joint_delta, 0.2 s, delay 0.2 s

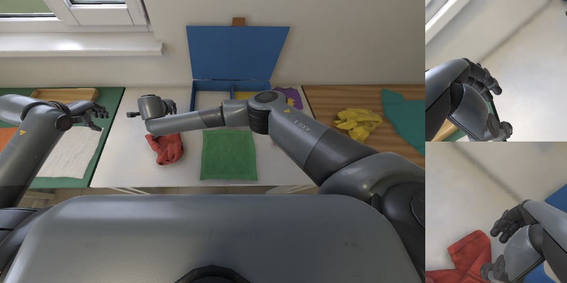R joints 72 1 -89 74 33 -77 99, 524 215 74, 0 0 -100, 100 2 0, 45, tips 17 16 123, 26 77 125, 6 77 124, -15 78 121. L joints -26 58 18 127 51 -63 17, 445 450 152, 0 1 -100, -100 -1 0, 45, tips 17 -16 124, 26 -78 125, 6 -77 125, -15 -78 121. Torso joints 671. Base. Head 0 63. Camera 113 0 625, 45 0 -89, 0 -100 0

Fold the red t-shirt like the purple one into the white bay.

R525457436410542574521501t500500500i500500500m500500500r500500500 L500500500500500500500501t500500500i500500500r500500500 B500500500
